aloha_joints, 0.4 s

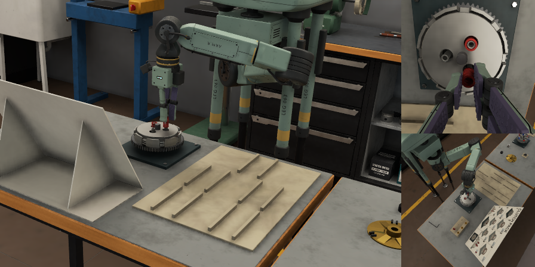R joints -58 105 69 117 66 101 22, 615 -32 110, 0 0 -100, -100 -5 0, 14. Torso joints 603. Base. Camera 1826 770 655, -80 -45 -38, -51 86 5
[-1.005, 1.839, 1.199, 2.050, 1.158, 1.759, 0.382, 0.12, 0.603, 0.000, 0.000, 0.000]

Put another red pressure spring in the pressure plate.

[-1.010, 1.809, 1.246, 2.087, 1.199, 1.727, 0.371, 0.00, 0.603, 0.000, 0.000, 0.000]
